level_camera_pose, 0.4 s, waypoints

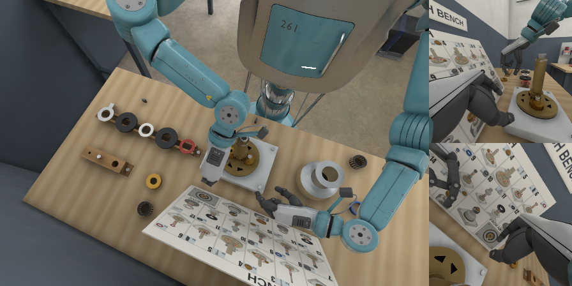R -26 599 141, -11 99 5, -41 0 -91, 12, tips 15 27 125, 15 66 125, 6 43 74. L 130 625 90, -36 67 65, 93 26 25, 31, tips 15 -15 124, 15 -78 125, 6 -44 74. Base. Camera 725, -3 93 36, 100 4 0
R493650285489599505459500409012t500500500i500500500m500500500 L532656272464567565593526525031t500500500i500500500m500500500 B500500500

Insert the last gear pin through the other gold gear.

R456654294500600500445500417012
